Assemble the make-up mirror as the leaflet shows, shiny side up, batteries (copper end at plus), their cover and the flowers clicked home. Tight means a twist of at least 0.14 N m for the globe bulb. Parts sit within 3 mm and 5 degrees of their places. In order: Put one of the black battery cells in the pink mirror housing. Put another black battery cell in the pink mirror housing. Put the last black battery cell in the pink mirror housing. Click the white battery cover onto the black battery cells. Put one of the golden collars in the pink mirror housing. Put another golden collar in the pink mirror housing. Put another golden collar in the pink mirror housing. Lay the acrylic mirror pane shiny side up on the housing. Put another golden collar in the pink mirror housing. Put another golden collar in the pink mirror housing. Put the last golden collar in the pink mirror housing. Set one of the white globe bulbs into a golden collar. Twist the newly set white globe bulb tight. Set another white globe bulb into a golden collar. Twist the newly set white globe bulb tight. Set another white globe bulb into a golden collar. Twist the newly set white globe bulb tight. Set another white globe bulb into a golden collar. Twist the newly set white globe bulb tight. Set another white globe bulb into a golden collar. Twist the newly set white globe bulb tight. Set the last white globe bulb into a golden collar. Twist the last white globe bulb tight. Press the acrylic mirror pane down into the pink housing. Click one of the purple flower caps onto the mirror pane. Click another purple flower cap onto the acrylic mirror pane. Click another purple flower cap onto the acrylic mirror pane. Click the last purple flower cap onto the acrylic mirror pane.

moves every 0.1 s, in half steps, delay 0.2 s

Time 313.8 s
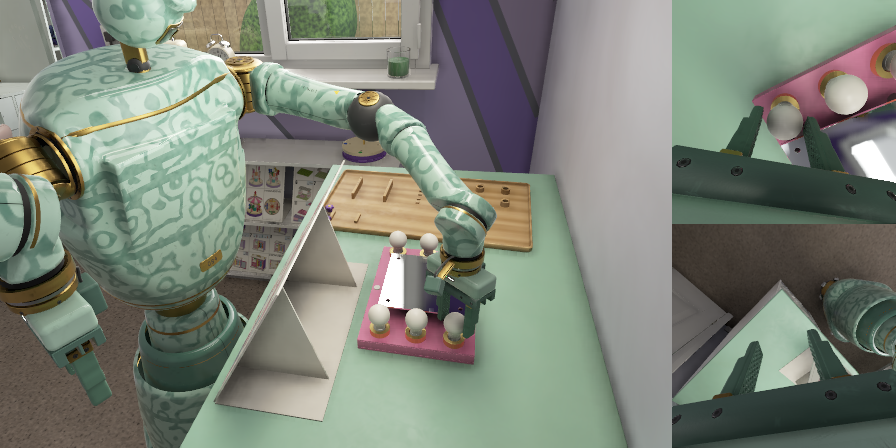C532 R424606344499600500428500569053e353562343 L542658411500600500435500576048e512582474

L500500500500390502500
L500500500500390502500
L500498500500388502500
L498498500500390502500
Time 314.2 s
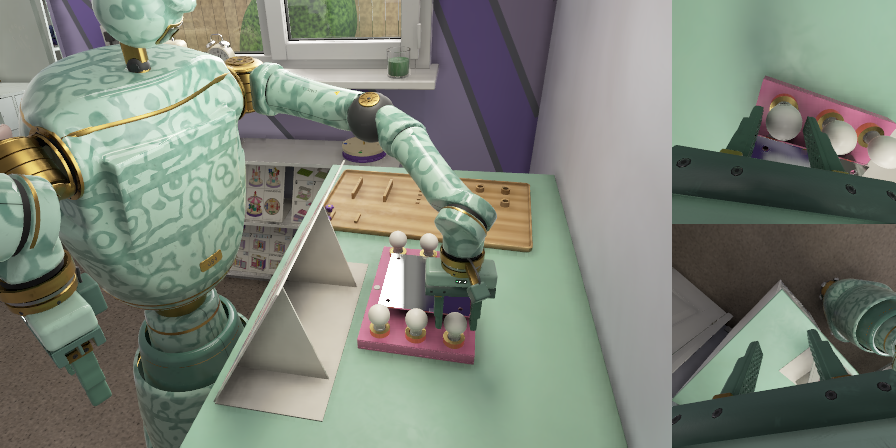C532 R424606344499600500428500569053e353562343 L542658411500600500401500516048e512582474

L498498502502390502500
L500500502502390502500
L500500500500390502500
L498498500500390502500
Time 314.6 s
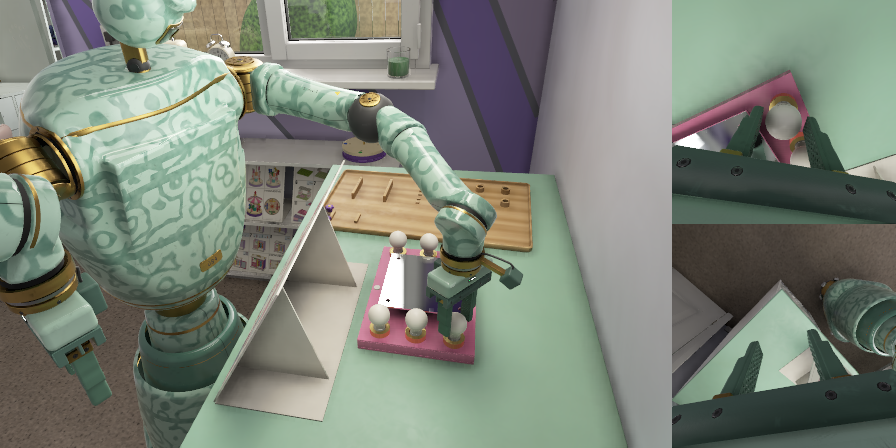C532 R424606344499600500428500569053e353562343 L542658411500600500420500440048e512583475

L500498502502388502500
L500500502502388502500
L498500500500390502500
L498498500500392502500
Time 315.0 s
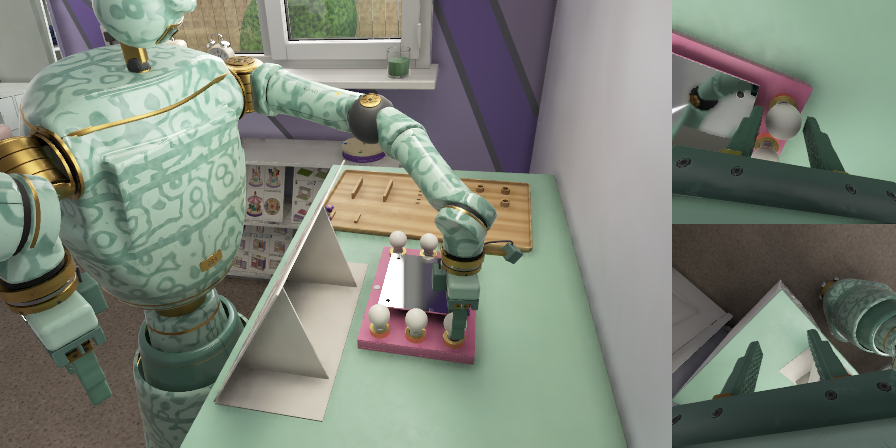C532 R424606344499600500428500569053e353562343 L542658411500600500488500401048e512583475

L500498502502390502500
L500498502502390502500
L500498500500390502500
L500498500500390502500
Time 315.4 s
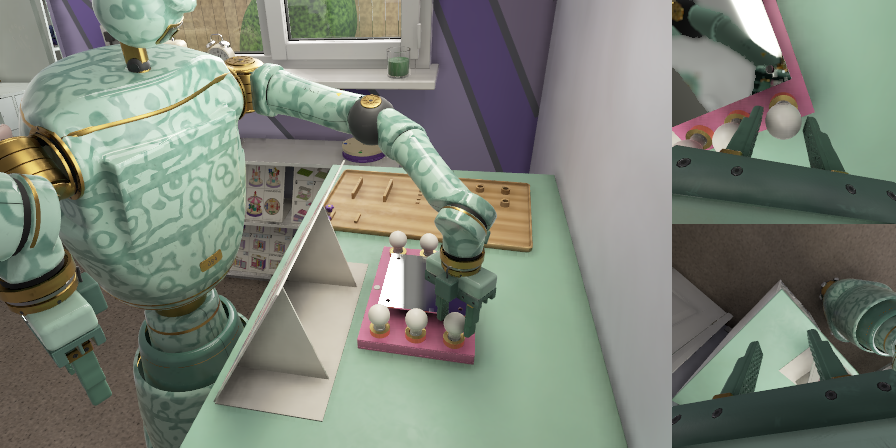C532 R424606344499600500428500569053e353562343 L542658411500600500563500422048e512584475

L500500502500390502500
L500500502502394502500e496512502
L498500502502412502500
L498500502500436502486
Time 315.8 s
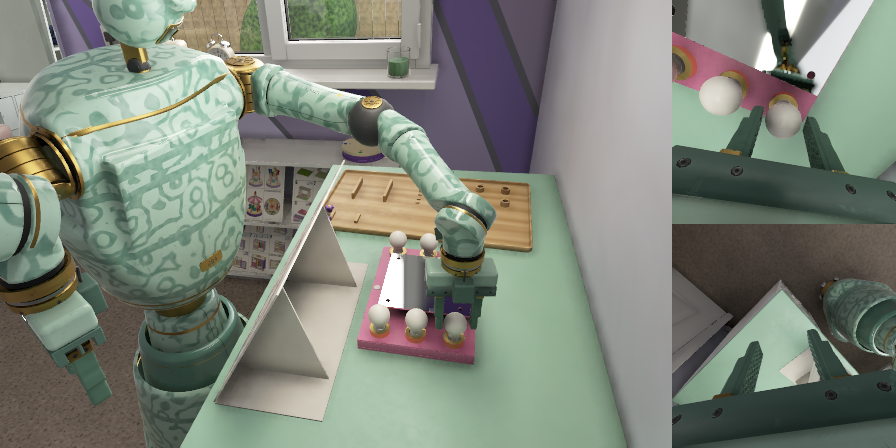C532 R424606344499600500428500569053e353562343 L542658411500600500600500501048e512585475

L500498500500466500500
L500498500500488500500
hold
L500498500500504500500
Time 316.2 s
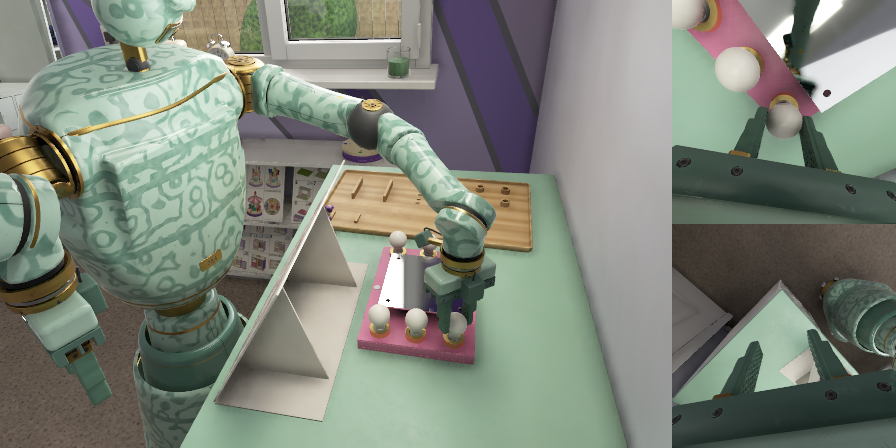C532 R424606344499600500428500569053e352562343 L542658411500600500592500540038e512586475

L500498500500524498500
L500500500500548498500
L500500500498578498500
L500500500498600498500
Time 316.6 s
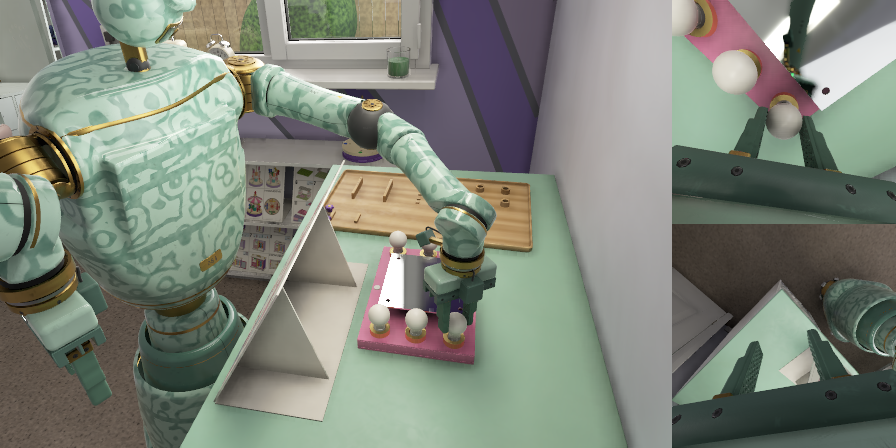C532 R424606344499600500428500569053e353562343 L542658411500600500594500534038e512586475

L500498500500610496500
L500498500500612496500
L500498500498612496500
L500498500498612496500
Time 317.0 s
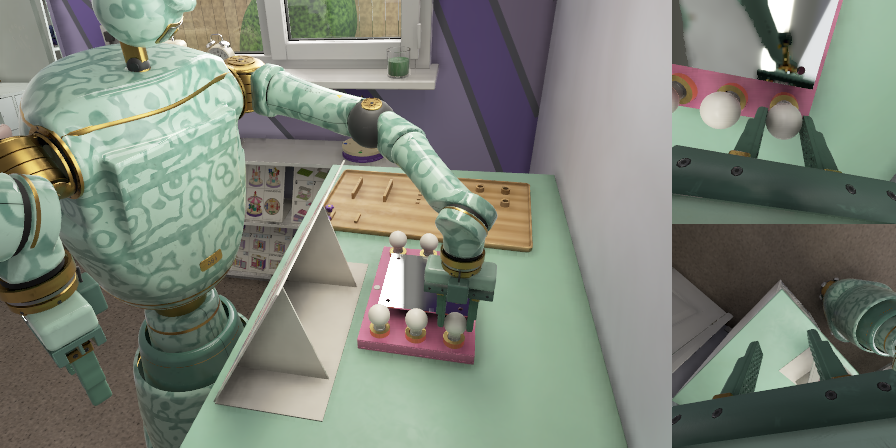C532 R424606344499600500428500569053e353562343 L542658411499600501591501460038e512585475

L500498500498612496500
L500498500498612496500
L500498500496612496500
L500498500496614498500
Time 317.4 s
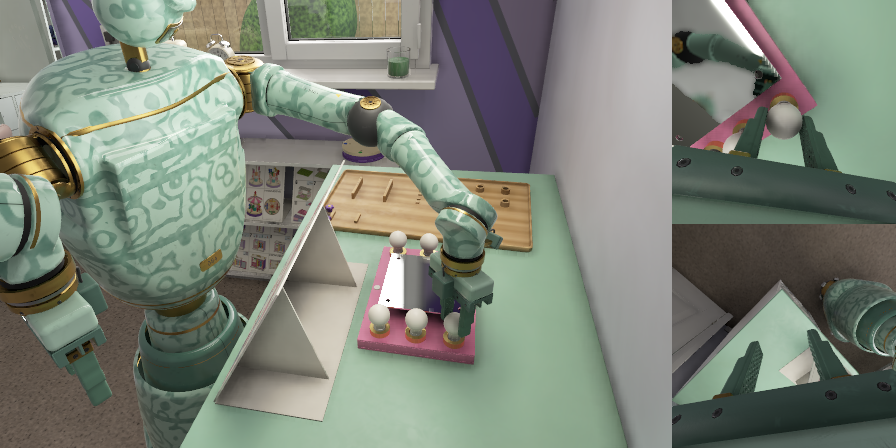C532 R424606344499600500428500569053e353562343 L542658411500600501533501406038e512584474

L500498500498612498500
L500498500498612498500
L500498498498614498500
L500498498498614498500
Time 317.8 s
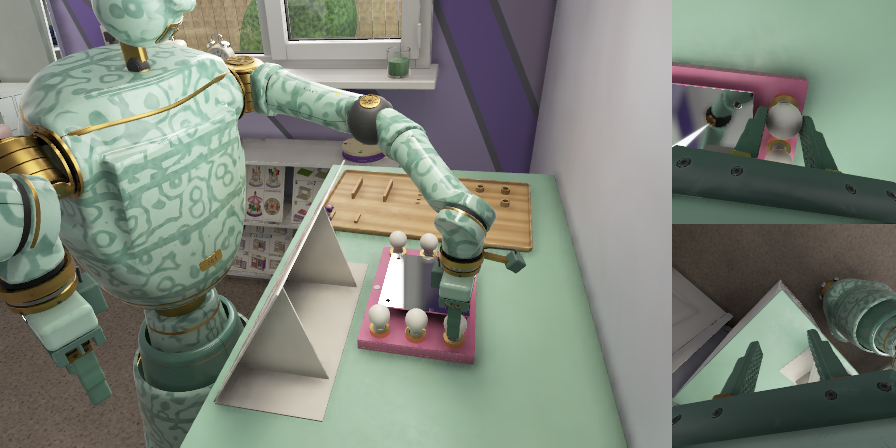C532 R424606344499600500428500569053e352562343 L542658411500600501454501411038e512584474

L500498500498612498500
L500498500498612498500
L500498500498614498500
L500498498498614498500
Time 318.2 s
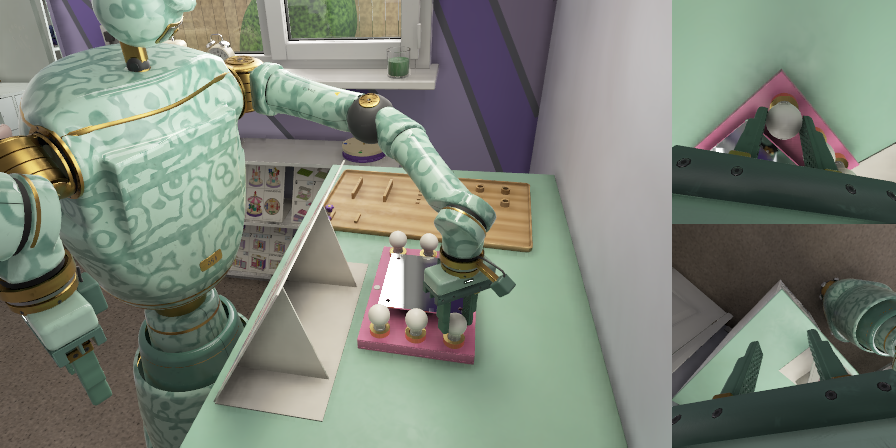C532 R424606344499600500428500569053e353562343 L542658411500600501404500473038e512583474

L500498498498612498500
L500498498498608496500
L500498498498590496500
L500498498498566498500
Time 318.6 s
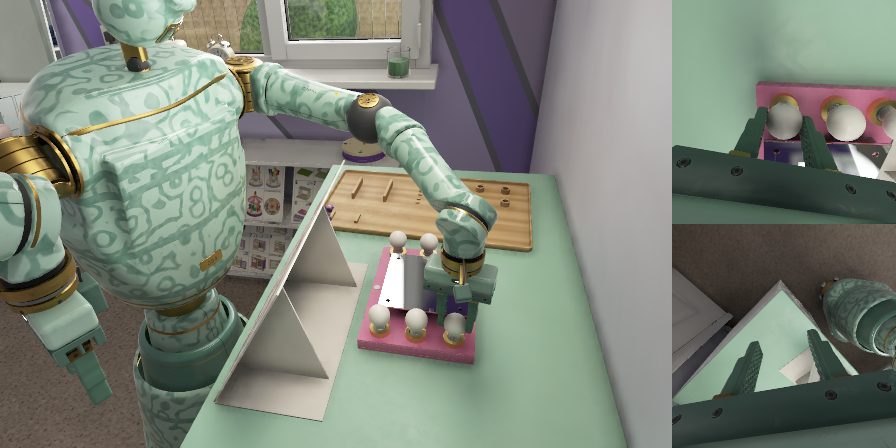C532 R424606344499600500428500569053e353562343 L542658412499600501415499552038e512583474

L500498498498538498500
hold
hold
L500498500498512500500
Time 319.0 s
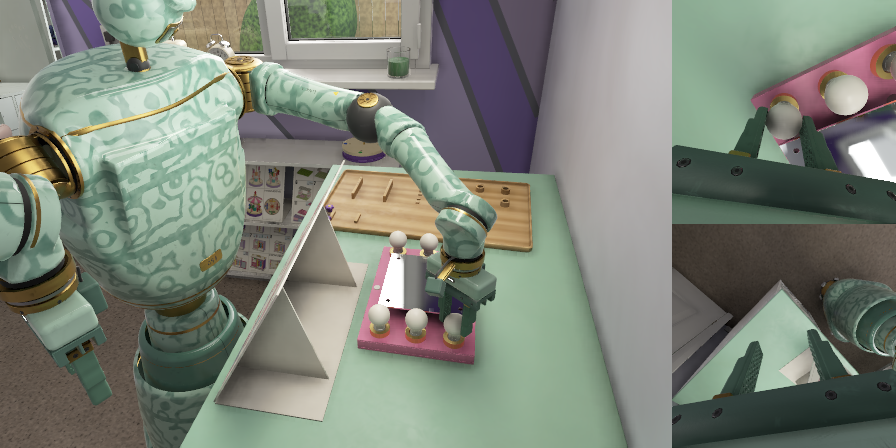C532 R424606344499600500428500569053e353562343 L542658411500600501442499581038e512582474

L500498500498522500500
L500498500498528498500
L500498498498528498500
L500498500500528498500
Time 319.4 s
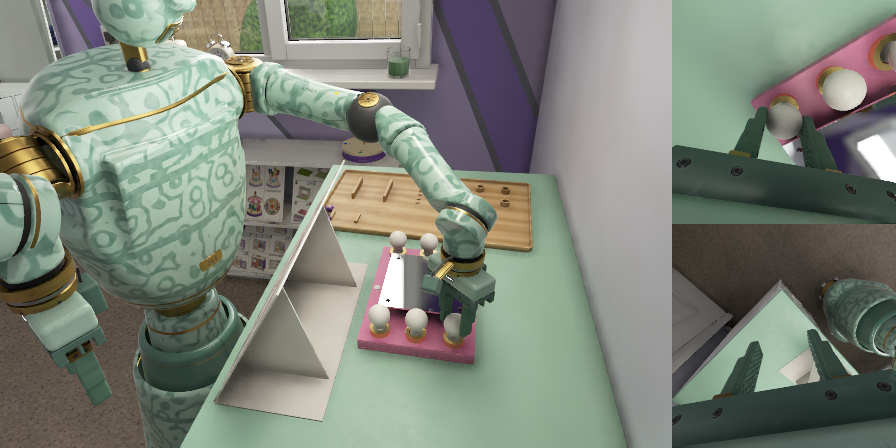C532 R424606344499600500428500569053e352562343 L542658411499600500448499586038e512582474

L500500500500498500500
hold
hold
hold
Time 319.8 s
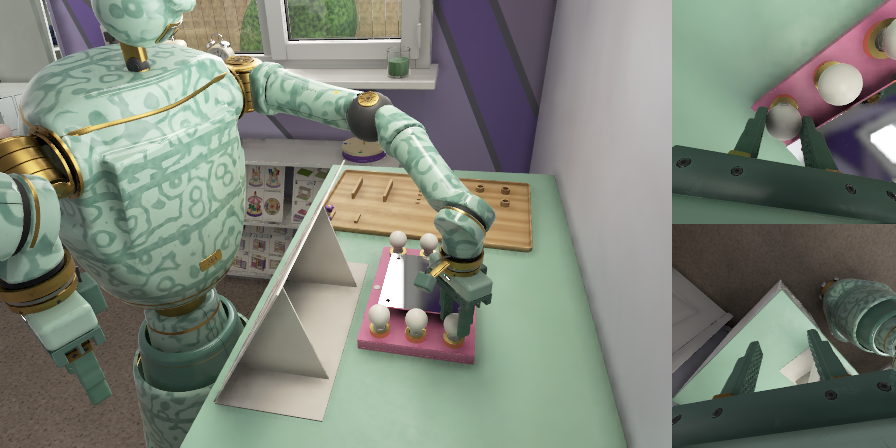C532 R424606344499600500428500569053e352562343 L542658411499600500457500590039e512582474

hold
L500500500500498500512
R502502500 L500496500500498498500
R516514498 L500474500
R534530493 L500452502500492500500
R556550488500498498500 L496446504500462500500
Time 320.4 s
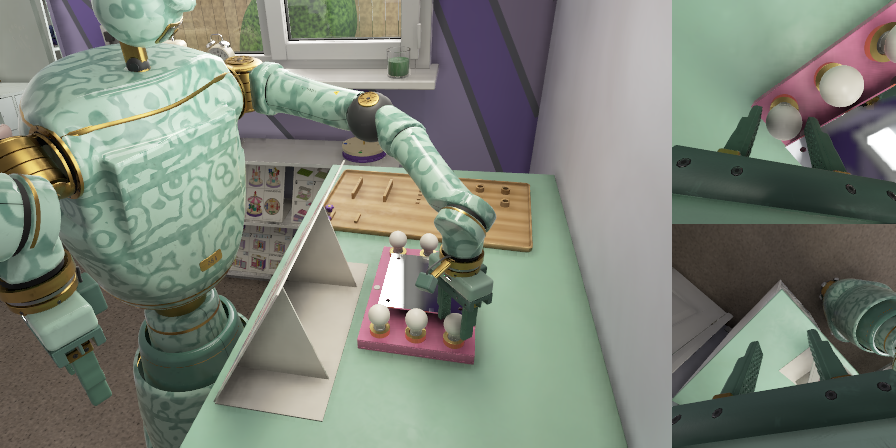C532 R424606344499600500428500569053e353562343 L542658411500600500456500590050e512582474

R572564486502496498500 L490456506502428500500
R580570486502494498500 L486472506502404502500
R582572488502494498500 L486484506502394502503
R584570496500494496500 L486492508502390502500
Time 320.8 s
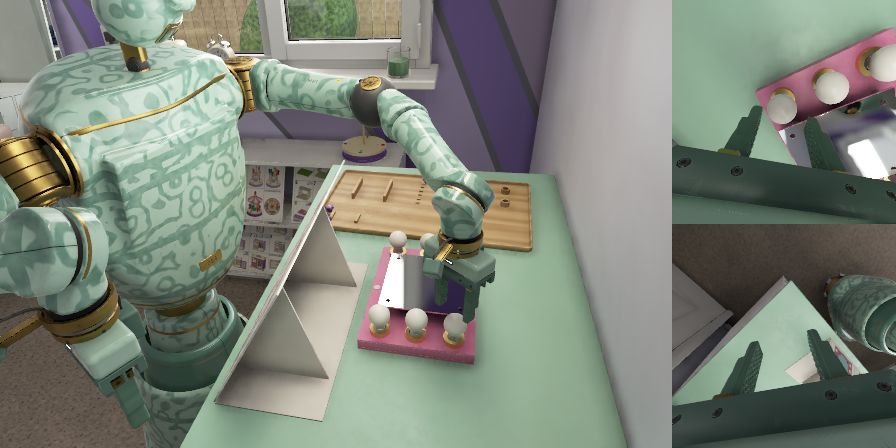C532 R435616342500600501427499568053e363561340 L541649412501600500434501575050e514575477

R588568504500494496500 L484494508502388502500
R590566514502494496500 L482496510504386504500
R589562524502494496500 L482496510504388504500
R589556534502494496500 L482498508504388502500
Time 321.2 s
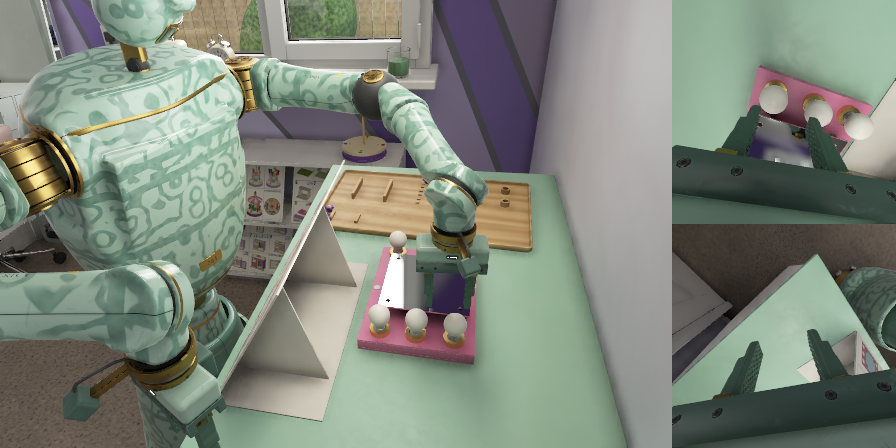C532 R453631341500600502424499565053e381563338 L538646413501600502400500506053e515573479

R587550544502494496500e589522520 L482498508502388502500
R584542556502494496500 L480500509502388504500
R580534564500494496500 L482500508502388504500
R576528574502494496500 L482500508502388504500
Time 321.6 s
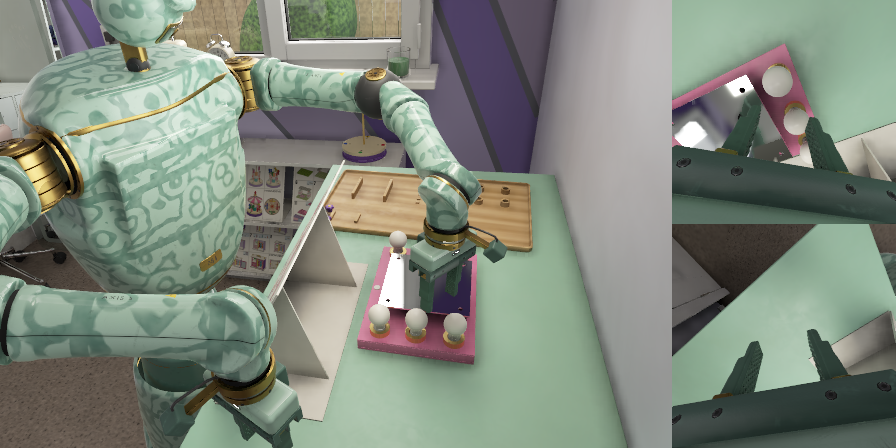C532 R469642346501600504422499562053e400569341 L535646415498600503421501439053e517574482

R572522580502494496500 L484500508500388504500
R566514586 L484500506500388506500
R560508586500496498500 L484502506500388506500
R544504569 L482504506500390504500
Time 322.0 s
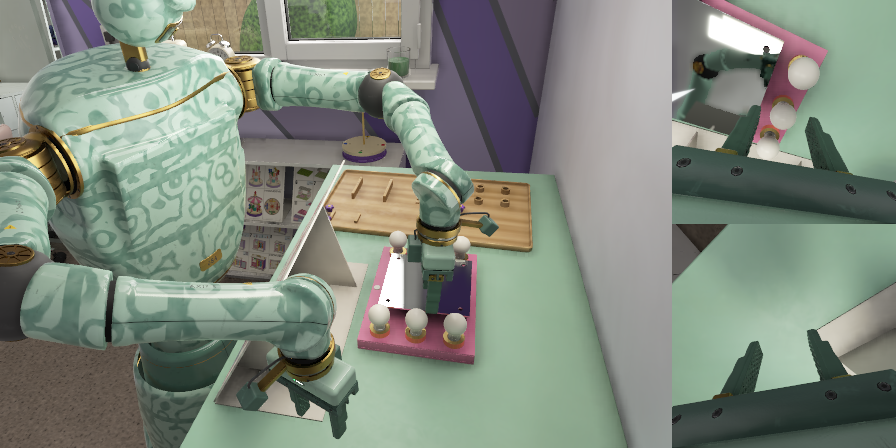C532 R487650363503600505419499558053e417574348 L531646416495600500500500400053e518575486

R529502549 L482510508500398504500
R515498526 L484520508500426502500
R504498510 L486526506500460502500e502528512
L490520504500484502500
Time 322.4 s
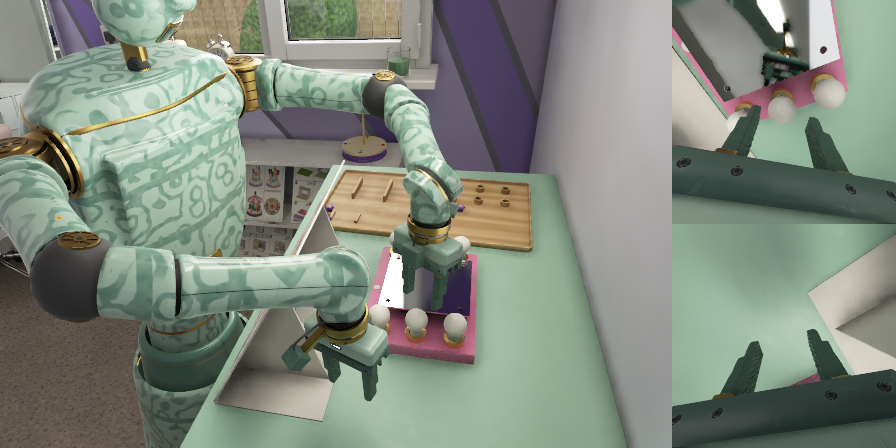C532 R497652377504600505418500557053e428576355 L528648418495600495571500430053e520578491

hold
hold
hold
B500500501
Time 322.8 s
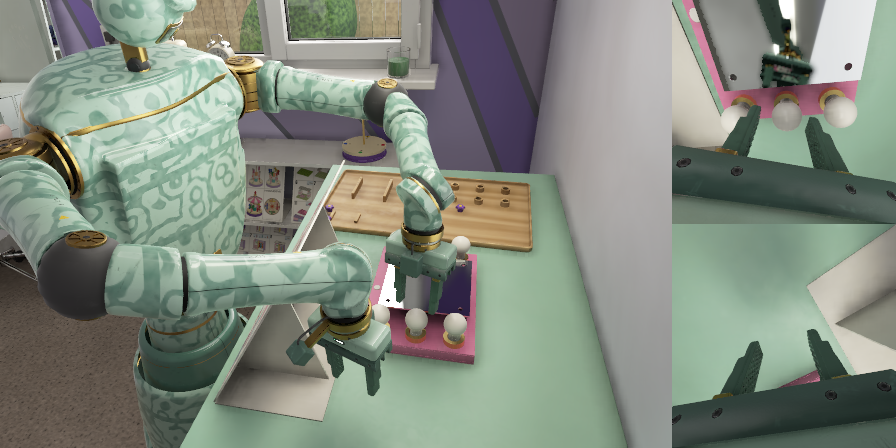C532 R498652378504600505418500557053e429576356 L526652419495600494583500444053e521582493

B500500509
B501501525
B502502542
R500498504500500500500 B502503556
L500500502 B502504565
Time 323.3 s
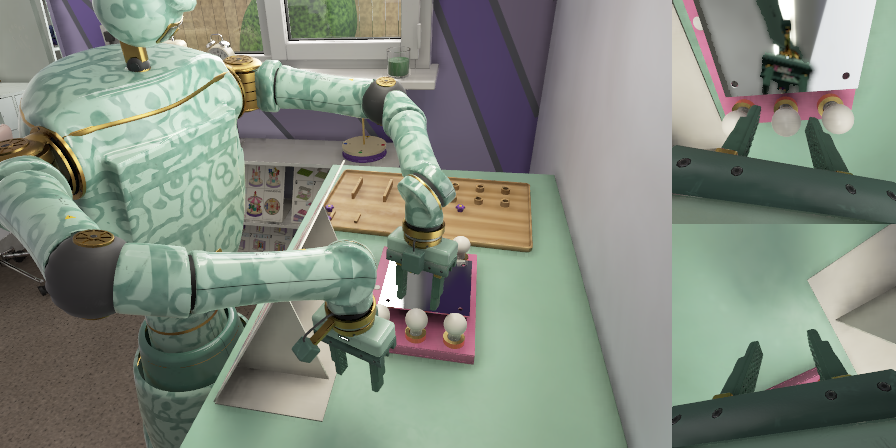C532 R500652380504600506417500555053e432576357 L527652421496600494584501445053e520582497

B502504569
B502504566
B502503557
B502502545
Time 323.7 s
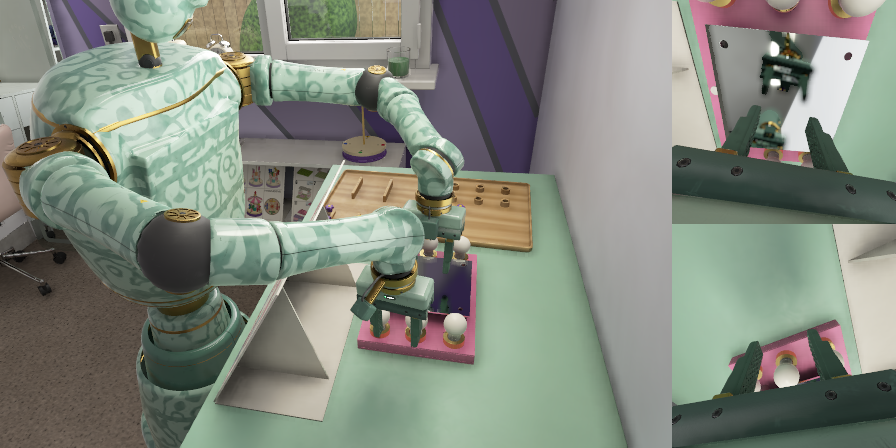C532 R516651400503600506409500540053e455576366 L536652445497600494592501460053e516582520

B501501528
hold
hold
hold
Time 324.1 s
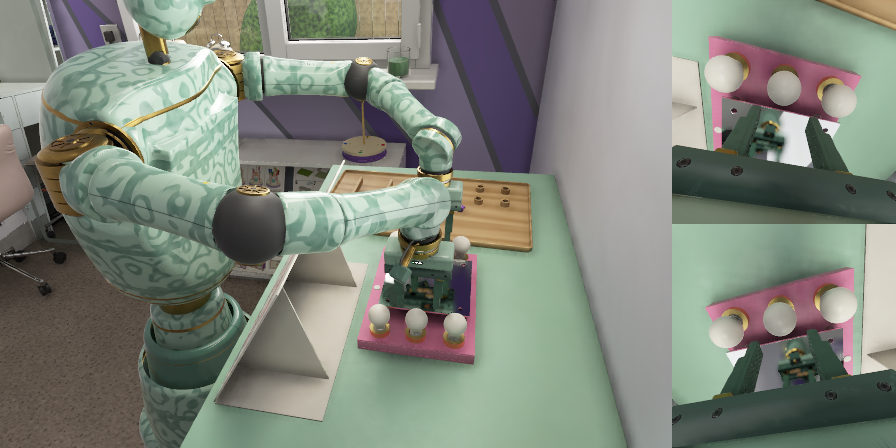C532 R528651421502600506403500525053e471576376 L541652469498600493597501475053e510582537

R500500500
hold
hold
hold
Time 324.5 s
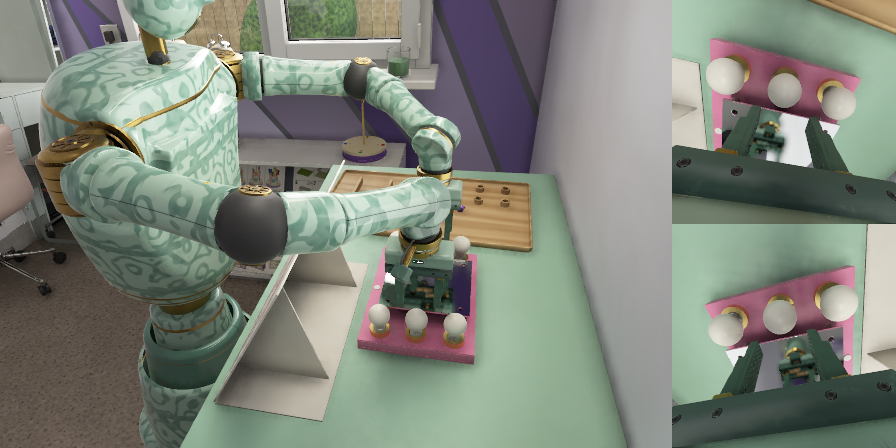C532 R528652421502600507403500525053e471576376 L541652468498600493597501475053e510582537

R499516497 L497516501
R499534497 L497536503
R499546497 L497550503
R501544498 L499548504501500498500
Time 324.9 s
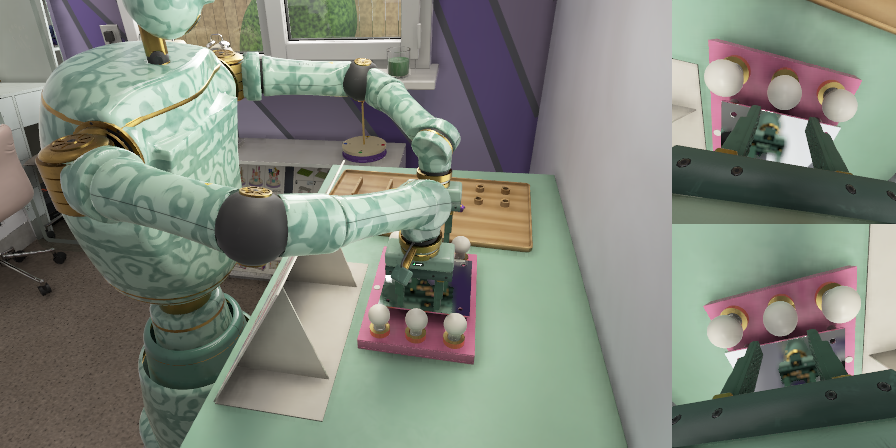C532 R528653421502600507403500525053e471577376 L541653469498600493597500475053e510583537

R498536499 L497538501
R497524501 L498524499
R501512504 L497512495
R501504509 L496504492
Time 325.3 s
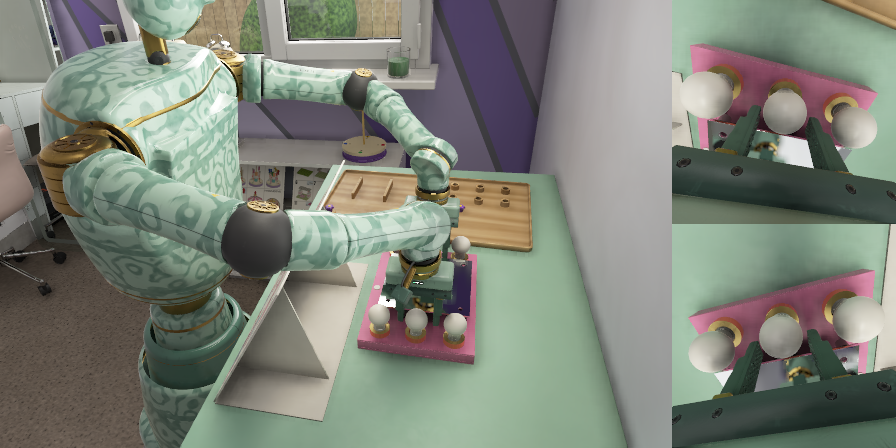C532 R528662420502600507403500525053e471582377 L540663469498600493597500475053e509588536

L498498493
L499498497
hold
hold
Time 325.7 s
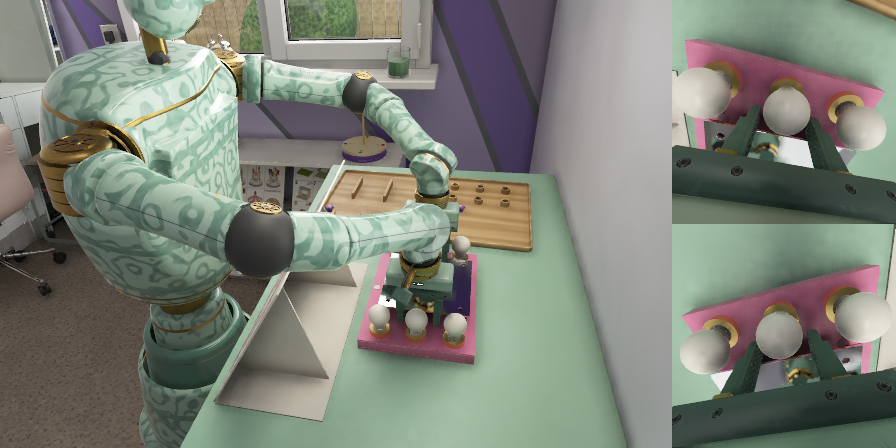C532 R528664422502600507403500525053e471583378 L540664468498600493597500475053e509590535

R501498503 L499498497
R501498509 L496498492
R502498513 L496498488
R503500516 L494498485
R503500518 L493498483
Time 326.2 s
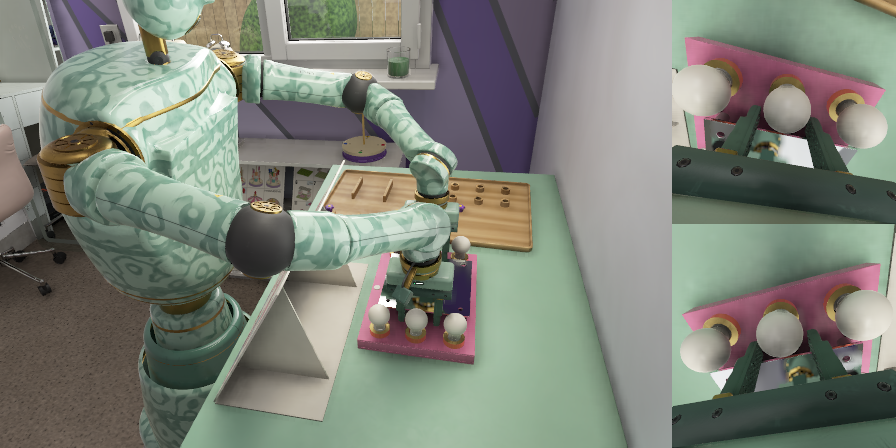C532 R529663422502600507403500525053e472583379 L540664467498600493597500475053e509589534

R502500520
hold
hold
hold
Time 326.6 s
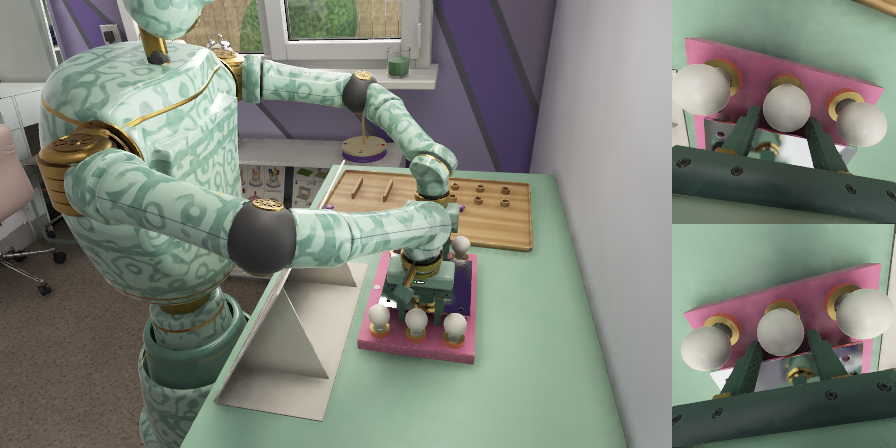C532 R529663422501600505403500525053e472583380 L540664467499600495597500474053e509589533

L494498481
R500500519504502499500
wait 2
R499492521 L491492482
R497486520 L489486484
R492486523 L484484484
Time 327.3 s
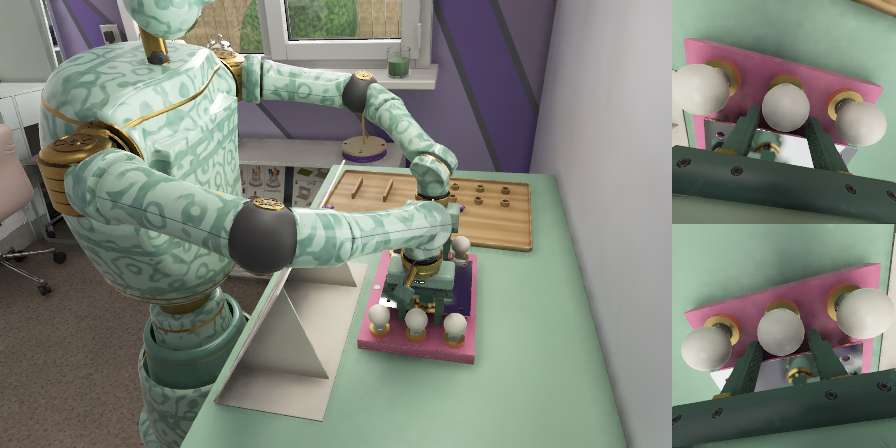C532 R529663422501600505403500525053e472583380 L540664467499600495597500474053e509589533

R488490523 L479488487
R491494522 L482494485
hold
hold
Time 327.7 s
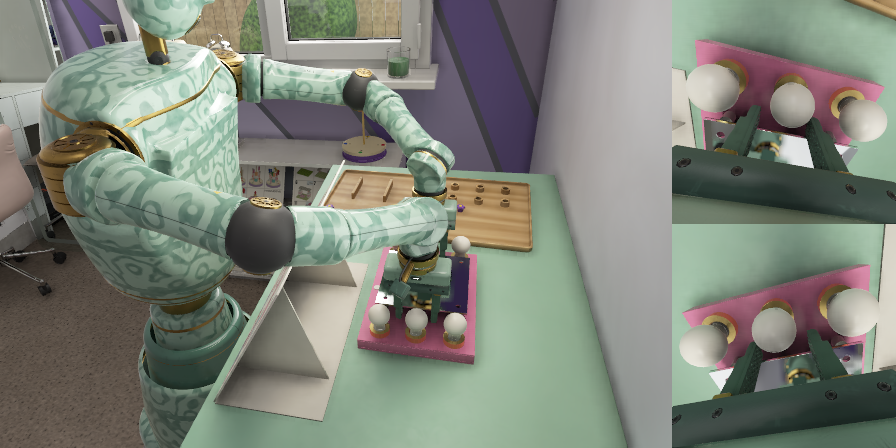C532 R527662423501600505403500525053e472582379 L538662468499600495597500474053e510588534

hold
R499496521
R499498521504500499500 L491498484
R499502521 L491504484
R499508521 L491510484
R499512521 L491512482
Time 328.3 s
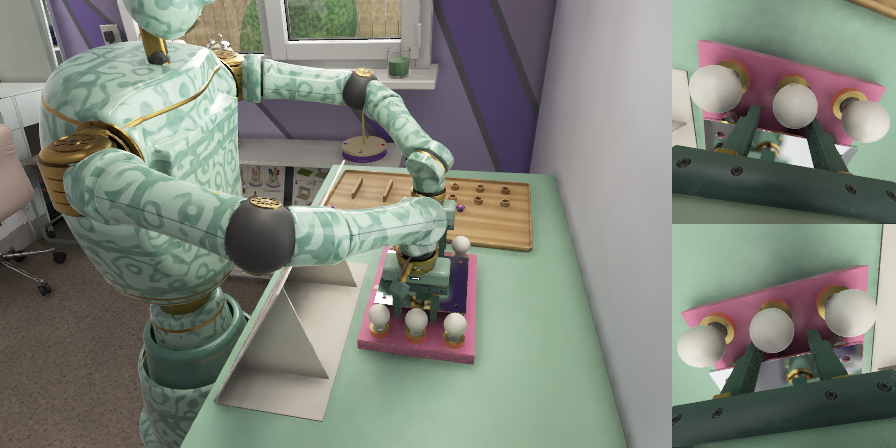C532 R527662423501600504403500524053e472582379 L538663468499600495597500474053e509588535

R500512519 L491512482
R500512519 L493510483
R502510520 L493510483
hold
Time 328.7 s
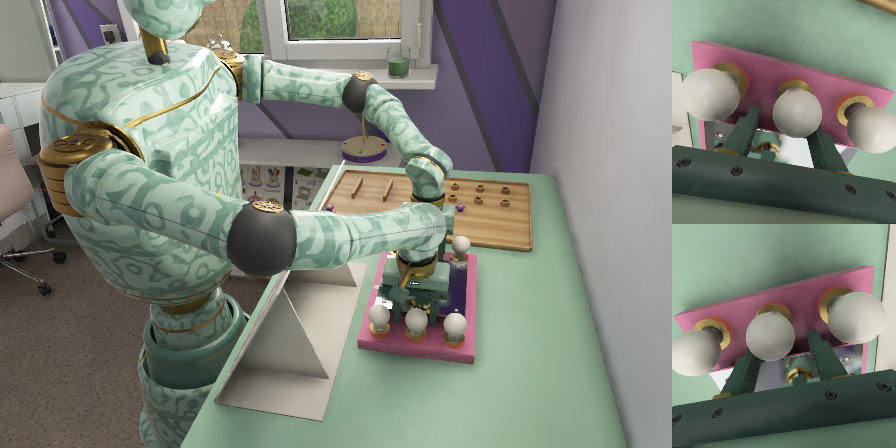C532 R527665423501600504403500524053e472584379 L538665468499600495597500474053e509590534

R499500521
hold
hold
R497496514 L493498489
R496496507 L495498496
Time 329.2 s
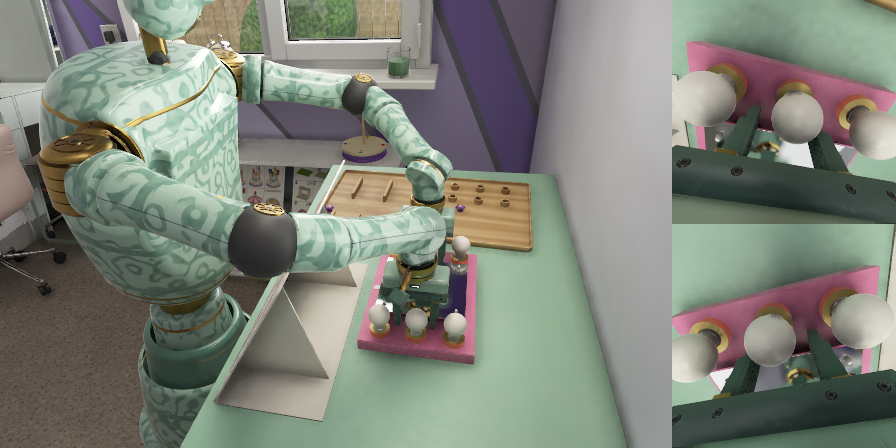C532 R527666423501600504403500524053e472585380 L538667468499600495597500474053e509591534

R496498501 L497498501
R496498494 L500498506
R497500491 L503498509
R497496491 L503496509
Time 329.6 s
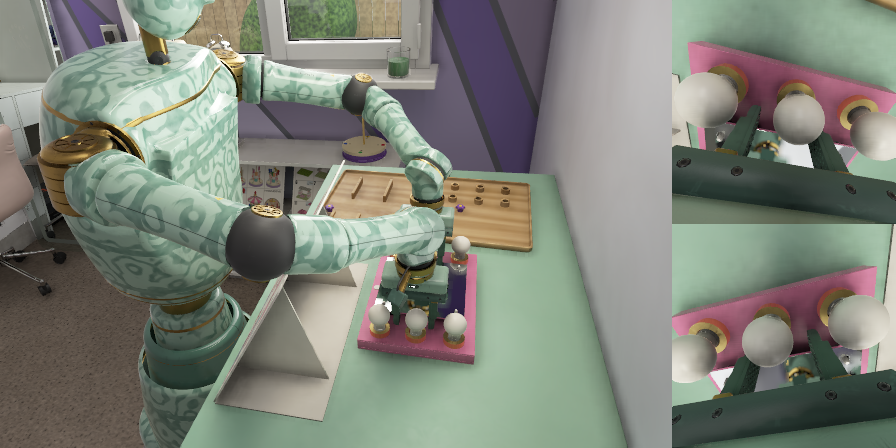C532 R526666423501600506403500524053e471585379 L537667468498600494597500474053e509591535

R497476495 L500478506
R498452499 L499456504
R498424499 L497440501
R498404499 L499438504
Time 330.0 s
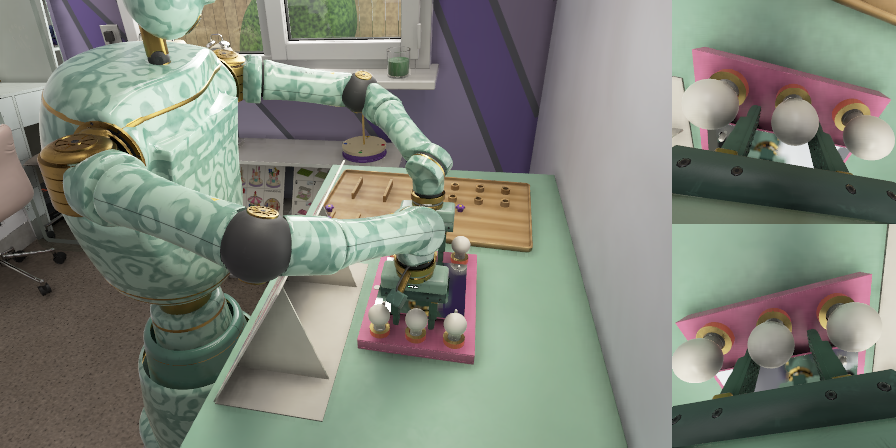C532 R526663421502600507403500525053e470584377 L538664470498600493597500475053e509590537

R500392500500502500500 L506458519
R497390501 L516480539
R497388501497504501500 L530494563500502500500
R497392501497504501500 L538496582500504500483
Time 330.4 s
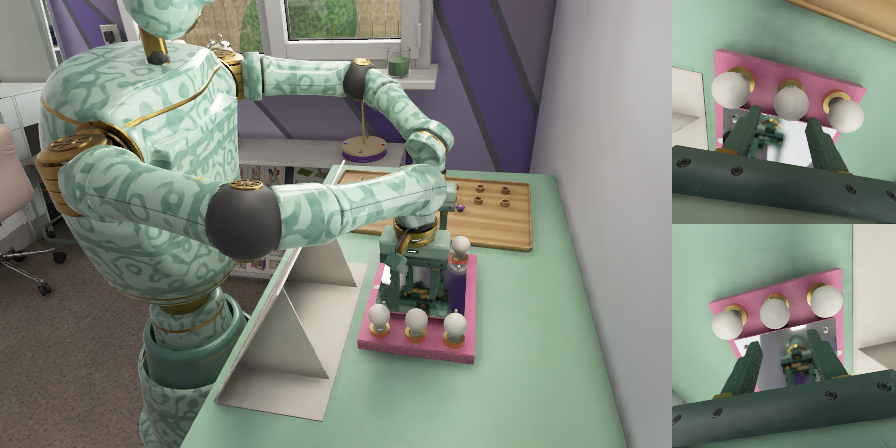C532 R526643421502600507403500526053e469573374 L539654473499600493597500475053e510584540

R496392499497504501500 L542498594500506500500
R493398489497504501500 L544498597503506499500
R484410467497506501500 L543498599503508497500
R475428443497506501500 L539498597503508499500
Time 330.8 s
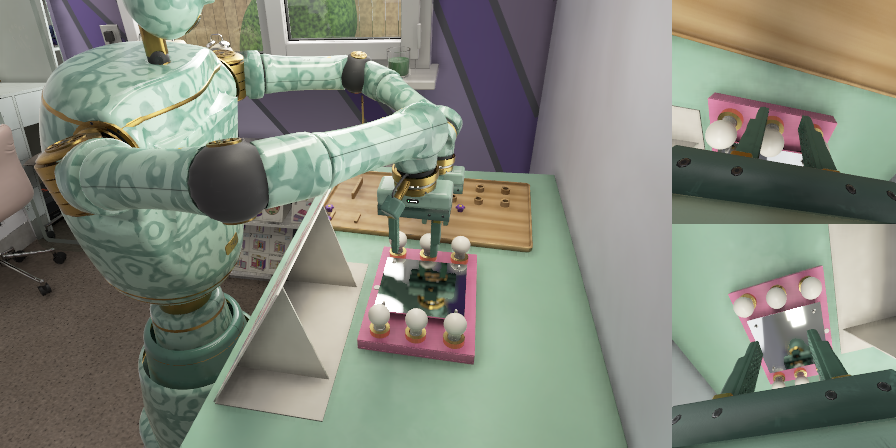C532 R526623421502600505404500528053e467560373 L546653487498600493596500473036e508582551

R465452421499506502500 L534500600503508499500
R457472408499506502500 L529500602503508499500
R450488403497504501500 L520498604503508497500
R442496407497504501500 L514498604503508497500
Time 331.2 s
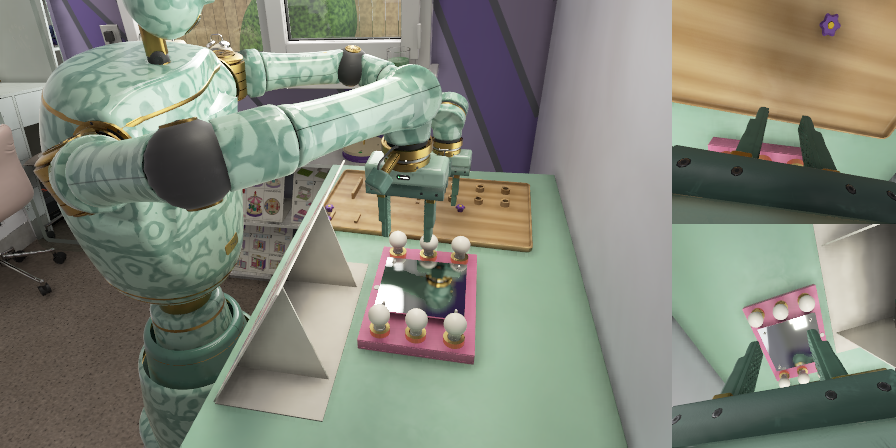C532 R520607407501600504406500533053e460551367 L555654511498600495594500466036e505581561

R434500413497506501500 L508500608504508499500
R426502418497506501500e417500445 L502500608504508499500
R417502426497506501500 L496498606503508497500
R411502432497506503500 L492498607503506497500
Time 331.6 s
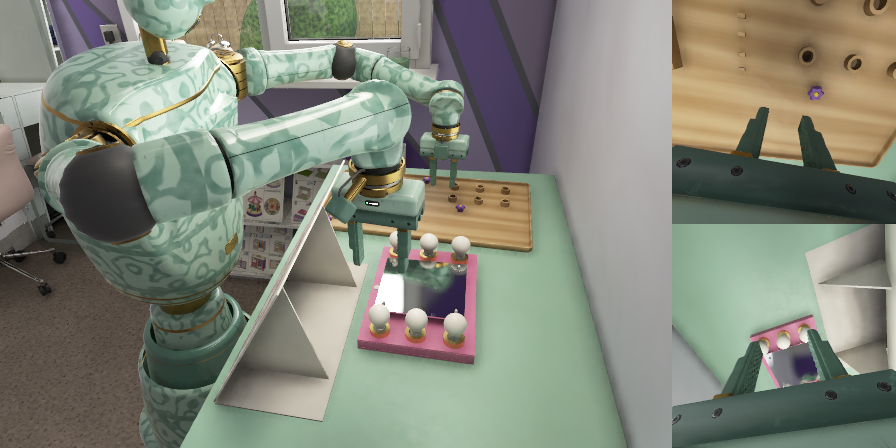C532 R508606388501600502407500537053e445551353 L558653533498600497592500461036e500580571

R407500437497504503500 L488500606503506499500
R408502442497504501500 L487506603503508499500
R406502446497504501500 L487516601503506499500e470496534
R409502451 L488524593
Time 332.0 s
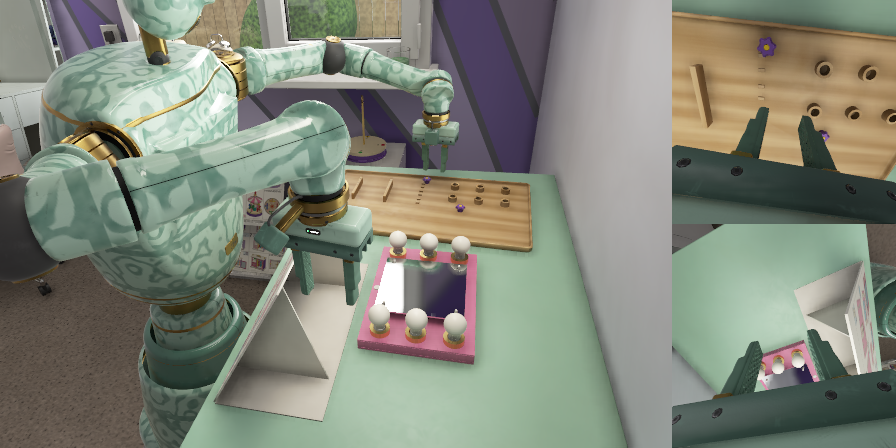C532 R489606374501600501408500540053e426553343 L557654555500600499590500456036e493579582

R426500463 L491530565
R448502474 L494534536
R475502487 L499522515
R491502495
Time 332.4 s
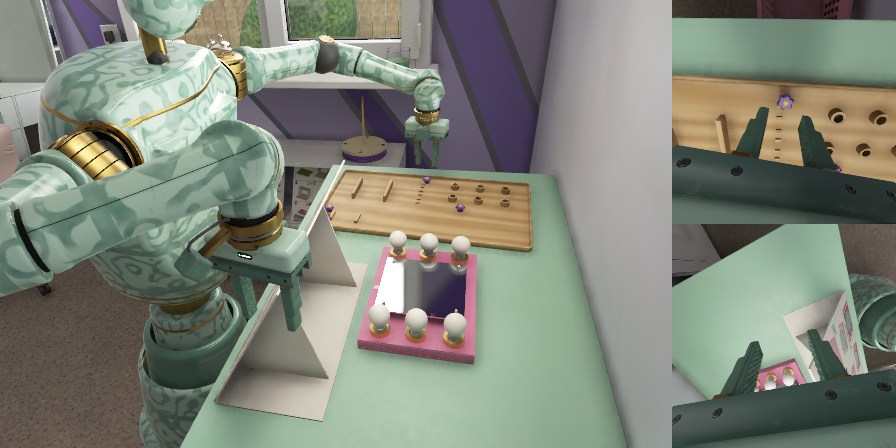C532 R472606365501600501409501541053e406560338 L554659572500600499589500454036e488580588

hold
hold
L502514494
L503530491500498500500
L501538490
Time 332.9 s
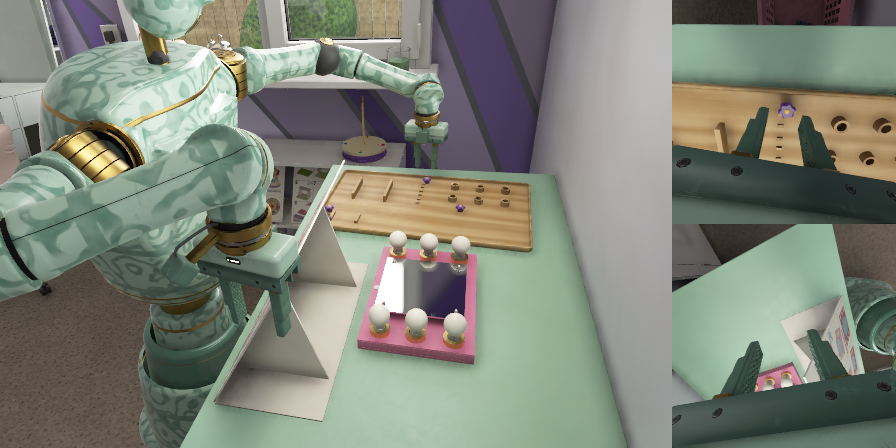C532 R471606364500600500409500541053e403562338 L554661573500600499589500454036e487581587

L500538494503498499500
L501532498
L501522498
L500512500
